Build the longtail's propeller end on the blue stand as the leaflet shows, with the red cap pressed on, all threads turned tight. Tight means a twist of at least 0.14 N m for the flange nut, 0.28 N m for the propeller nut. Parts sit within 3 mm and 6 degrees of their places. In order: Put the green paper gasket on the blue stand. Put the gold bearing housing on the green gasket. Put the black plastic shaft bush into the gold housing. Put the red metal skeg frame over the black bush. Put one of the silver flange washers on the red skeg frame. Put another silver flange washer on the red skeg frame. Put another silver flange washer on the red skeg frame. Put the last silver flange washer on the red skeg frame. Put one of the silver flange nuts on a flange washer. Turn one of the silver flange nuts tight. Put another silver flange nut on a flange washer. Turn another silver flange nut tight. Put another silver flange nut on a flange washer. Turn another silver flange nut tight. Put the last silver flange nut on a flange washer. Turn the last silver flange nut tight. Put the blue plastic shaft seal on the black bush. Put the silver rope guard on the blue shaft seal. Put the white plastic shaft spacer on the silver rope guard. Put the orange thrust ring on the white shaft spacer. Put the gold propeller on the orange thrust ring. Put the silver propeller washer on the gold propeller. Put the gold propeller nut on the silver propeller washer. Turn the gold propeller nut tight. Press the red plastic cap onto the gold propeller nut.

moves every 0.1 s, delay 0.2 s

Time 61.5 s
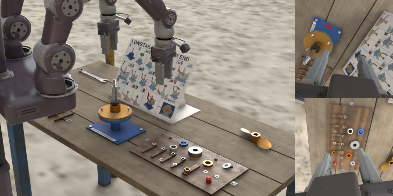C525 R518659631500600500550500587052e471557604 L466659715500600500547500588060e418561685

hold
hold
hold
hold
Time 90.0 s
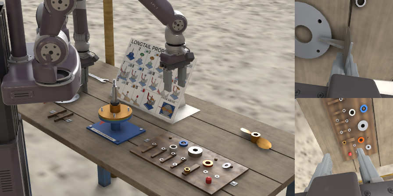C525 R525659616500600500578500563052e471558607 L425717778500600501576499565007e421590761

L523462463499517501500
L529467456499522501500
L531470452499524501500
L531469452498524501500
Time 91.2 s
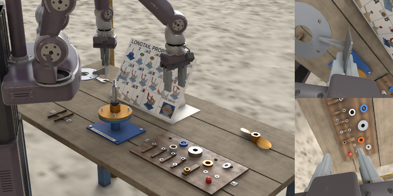C525 R525659616500600500578500563052e471558607 L459677726500600501598500481007e442552712

L533474451499525500500
L533474451500525500500
L533475451500525500500
L533476450500524500500
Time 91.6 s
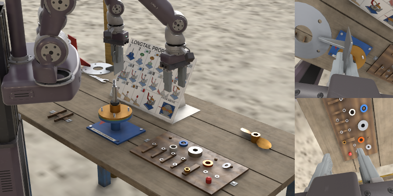C525 R525659616500600500578500563052e471558607 L473666705500600501585501447007e441547698

L534477450499524500500
L534477451499524500500
L530480456500522500500
L524484464500518500500
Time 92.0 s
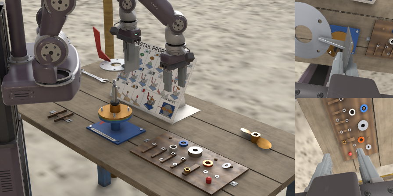C525 R525659616500600500578500563052e471558607 L489655682500600501558501418007e443546688

L514490479500510500500
L505495492
hold
hold
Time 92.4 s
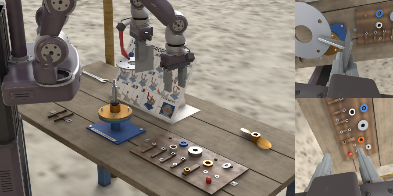C525 R525659615500600500578500563052e471558607 L495651672500600500543500410007e446547684

hold
L499498501502501501500
B499496504
L499498500502500500500 B496486517
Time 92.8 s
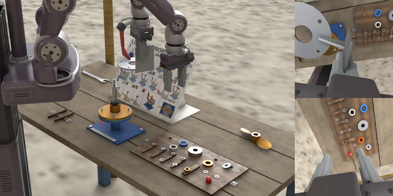C525 R525659616500600500578500563052e471558607 L495651672500600500543500410007e446547684

B493472534
B490459549
B489449560
B488444566
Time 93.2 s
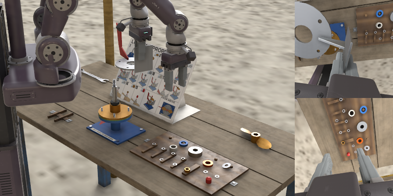C525 R526659617500600499573500568052e473558603 L493652671500600500549500413007e441547677

L500499499502500501500 B488444566
B488449560
B490459550
L498498504 B493472534
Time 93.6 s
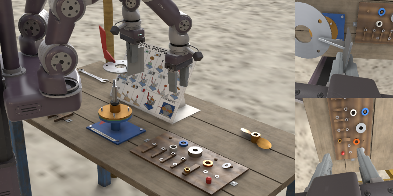C525 R529659615500600500559500581052e480558593 L486651662499600502565502424007e435548660

B497487516
hold
hold
hold
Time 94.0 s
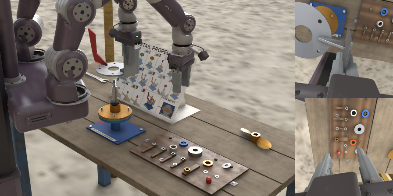C525 R531659616500600500552500585052e482558591 L484651659499600501571501430007e433547654

hold
hold
hold
hold
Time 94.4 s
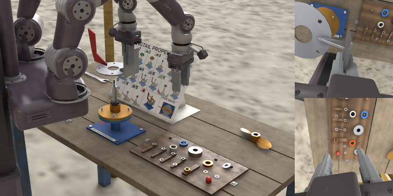C525 R530659617500600500552500585052e482558591 L484651660499600501571501429007e433547654

hold
L498508503
L498516504
L498513503501499500500
